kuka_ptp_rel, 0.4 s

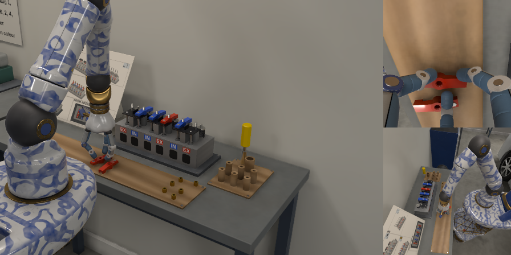R joints 6 32 26 128 -33 26 86, 397 104 25, 0 0 -100, 78 -63 0, 32, tips 0 -24 146, 21 12 147, -21 12 147. Torso joints 553. Base. Camera -567 -798 737, 78 46 -43, 52 -85 4

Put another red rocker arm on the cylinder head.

PTP_REL {A1 -1.30, A2 1.33, A3 -1.54, A4 -0.13, A5 -1.15, A6 -1.37, A7 1.02}
GRIP(31.4)
SET_thumb({thumb_x 0.0, thumb_y 1.0, thumb_z 0.5})
SET_index({index_x -1.9, index_y -0.3, index_z 0.1})
SET_middle({middle_x 2.0, middle_y -1.1, middle_z -0.5})
